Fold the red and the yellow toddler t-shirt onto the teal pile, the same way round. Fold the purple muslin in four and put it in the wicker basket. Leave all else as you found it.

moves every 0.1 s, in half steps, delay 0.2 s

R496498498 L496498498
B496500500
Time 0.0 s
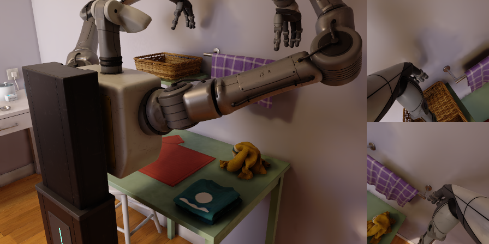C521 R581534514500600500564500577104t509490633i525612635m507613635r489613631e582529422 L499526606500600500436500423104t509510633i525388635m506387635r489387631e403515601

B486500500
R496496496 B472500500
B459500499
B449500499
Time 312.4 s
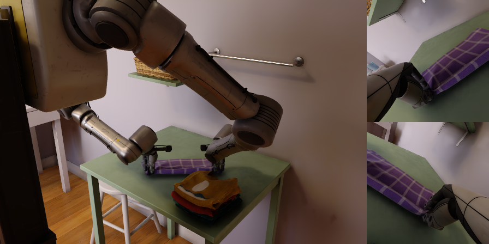C521 R532660525499600507496493600000t518549632i525563635m507561635r489554631e541567421 L467659522499600508504508400000t518453633i518438637m505446634r489442630e390589527

Rt502522489 Lt503475488
Rt502522489 Lt503475488
Rt502522489r500501500 Lt503475488
Rt502522489 Lt503475488
R498498498t502519491i497484494m499492497r500503501 L498498498t502478490i503521492m500504498r500499500
R498498496t499505496i499495497m500501498r500510501 L498498496t500492496i505510496m501495500r500492501
R497498494t497484502i500509500m500512500r500518501 L499498494t497514501i504493499m501482502r500488501
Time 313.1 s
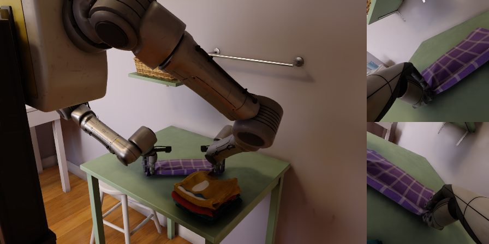C521 R532660524499600507496493600000t518549632i525563635m507561635r489553630e541567421 L467660522500600507504507400000t518453633i518438637m505446634r489442630e390589526

R499496494t496475502i500516500m500518500r500521501 L499498494t496525502i502484499m501478501r500483501
R499496494t496474503i500517501r500512500 L499498494t495527502i501481499m501482501r500486501
R497496494t498486501i500508500r500508500 L497498494t498514501i501489500
R497498494 L497498494r500496500
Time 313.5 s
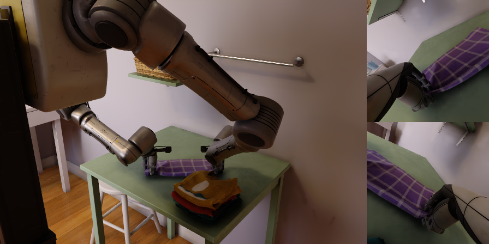C521 R532660524499600507496493600019t516536633i525570635m506571635r488571632e541567420 L467660521500600507504507400017t516464634i524432636m506430635r489430631e390589526

R498498496r500503500 L497498494t500499500
R498496496 L499496494
R497496494t500501500
R497498494 L500498496
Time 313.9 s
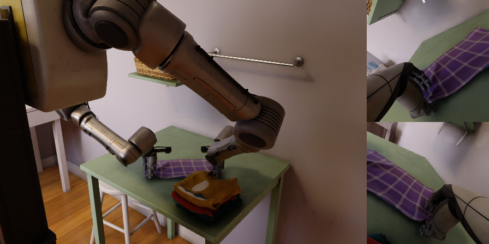C521 R532660523499600507496493600040t514522634i525579635m506578635r488579632e541567419 L467659520500600507504507400041t514478634i525421636m507421635r489421631e390590525

R497498494 L499498494
R497496494 L497498494
hold
hold
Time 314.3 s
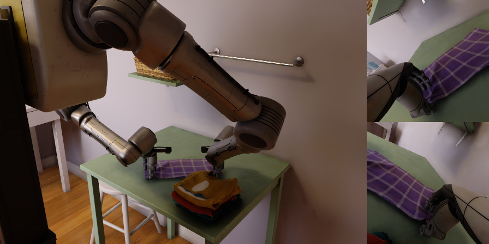C521 R532659522499600507496493600040t514523634i525579635m506578635r488579632e542567418 L467659519500600507504507400040t514477634i525421636m507421635r489421631e390590525

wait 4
L500498500
hold
hold
hold
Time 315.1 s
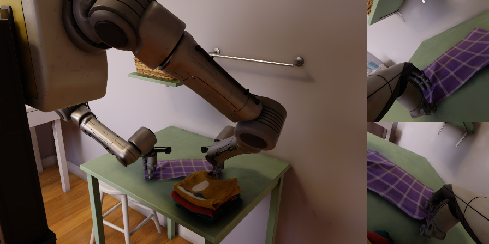C521 R532659521499600507496493600040t514523634i525579635m506578635r488579632e542567417 L467659519500600507504507400040t514477634i525421636m507421635r489421631e390590525

R500488498498500498500 L498488496498500500500
R500474496496500498500 L497476494
R499460494496500498500 L497460494496500500500
R497450494496500500500 L498450496e498490518
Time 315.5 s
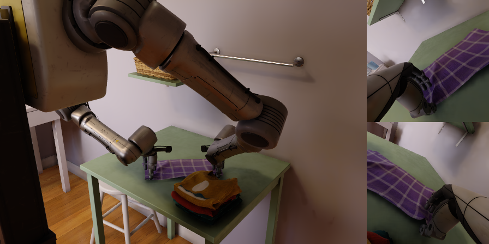C521 R532658521500600506496494600040t514523634i525579635m506578635r488579632e542566417 L467658518500600506504506400040t514477634i525421636m507421635r489421631e390590525

R495452494496504500500 L498454502496508500500
R496460496496508500500 L499462506496516500500
R494464497496510500500 L502464514498520500500
R492460497498512500500e512482499 L502462522498522500500
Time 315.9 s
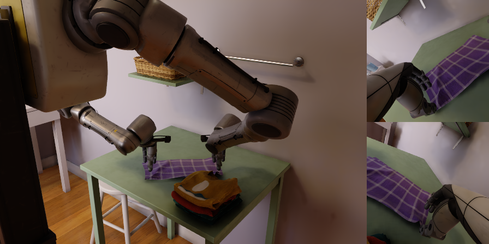C521 R532649520500600504498496600040t514523634i525579635m506578635r488579632e548559416 L467649518500600504501504400040t514477634i525421636m507421635r489421631e389588528

R491458495498512500500 L503460528498522500500
R493458493498512500500 L504458534498522500500e490462551
R491458493498512500500 L504458536498520500500e490458551
R491460493498510500500 L504460536498520500500e489460547
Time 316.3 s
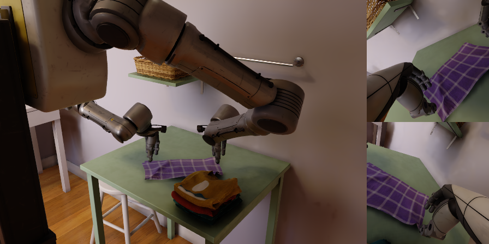C521 R531640519500600502507498600040t514523634i525579635m506578635r488579632e550556415 L468640523500600502484502401040t514477634i525421636m507421635r489421631e387583537

R491464495498508500500 L504464532498516500500e488464540
R491470495498508500500 L503470526498514500500
R494476497 L502474522500510498500
R496482496500504500500 L500482516500506500500
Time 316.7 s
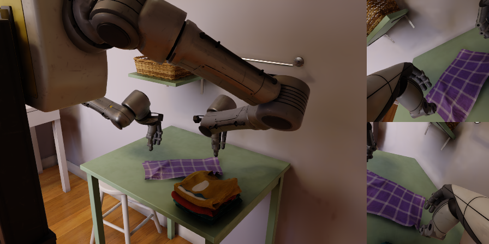C521 R529633518500600501514499599040t514523634i525579635m506578635r488579632e552553413 L469633530499600500470500404040t514477634i525421636m507421635r489421631e384575546

hold
R496496498 L500496500500502500500
hold
R498498498 L498498500
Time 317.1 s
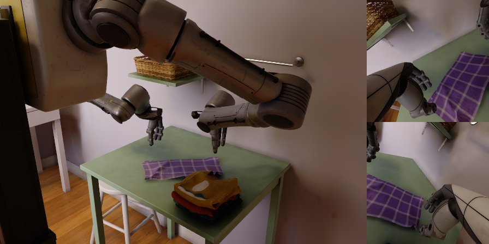C521 R529630517500600501517500599040t514523634i525579635m506578635r488579632e552552412 L470630533499600500466500406040t514477634i525421636m507421635r489421631e383571550

hold
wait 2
R500498498
hold
hold
